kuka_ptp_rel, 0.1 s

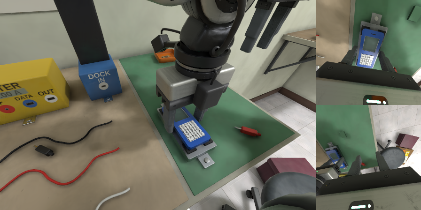R joints 135 64 -97 106 -60 115 -141, 342 -300 146, 0 1 -100, 17 -99 0, 43. L joints 130 -8 -99 95 -50 75 -76, 269 -119 31, 0 0 -100, 17 -99 0, 64. Torso joints 226. Base. Head -15 44. Camera 119 -21 241, 69 -18 -70, -26 -97 0

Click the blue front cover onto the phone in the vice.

R: PTP_REL {A1 0.01, A2 -0.03, A3 0.00, A4 -0.07, A5 0.01, A6 0.03, A7 -0.03}
L: PTP_REL {A1 -2.82, A2 0.26, A3 2.32, A4 -0.02, A5 -2.86, A6 2.44, A7 1.67}
